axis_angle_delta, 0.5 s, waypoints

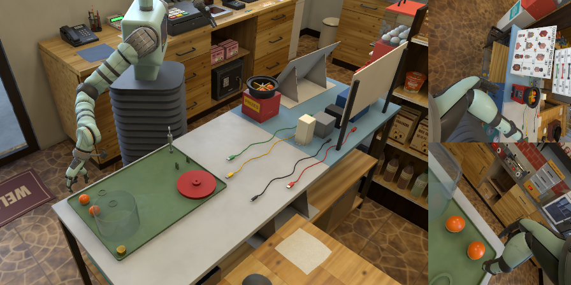R -181 -722 85, 0 0 -100, -61 -79 0, 36, tips 13 6 104, 13 72 105, 5 36 63. L 297 300 375, 36 -93 -8, -39 -23 89, 81, tips 13 10 103, 18 -89 104, 3 -90 105. Base. Camera 342 -1691 1063, -1 79 -62, 100 2 1

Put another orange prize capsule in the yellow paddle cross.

right position: 1.2 -1.1 -4.7; rotation: 0.67 -0.13 -0.73 0.7; gripper: 3.6; thumb: 0.0 0.0 0.0; index: 0.0 0.0 0.0; middle: 0.0 0.0 0.0
left position: 0.0 0.0 0.0; middle: 0.0 0.0 0.0
base: 0.0 0.0 0.0
